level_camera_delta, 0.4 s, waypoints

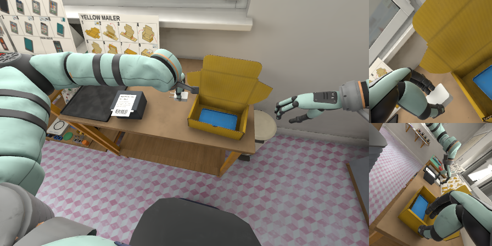R 272 358 220, -16 99 7, -90 -17 40, 24, tips 12 21 104, 18 57 105, 3 58 105. L -38 385 357, 0 100 0, -15 0 -99, 30, tips 13 -17 105, 17 -60 105, 3 -59 105. Base. Head 14 45. Camera 1242, -5 86 51, 100 6 0

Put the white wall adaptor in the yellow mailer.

R501500500500500500500t500500500i500500500m500501501 L647534463500521500485t502475493i500515496m500509497 B500500500 E499500
